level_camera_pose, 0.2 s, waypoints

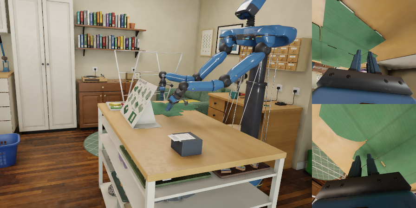R 73 437 2146, 0 100 0, 4 0 -100, 20. L 111 432 1751, -45 84 29, -54 0 -84, 20. Base. Camera 1309, 1 22 98, 100 -5 0
R518609786500600500504500400020 L528608688455584529446500416020 B500500500

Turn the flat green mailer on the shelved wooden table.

R518611787 L526610687453584529447500415020
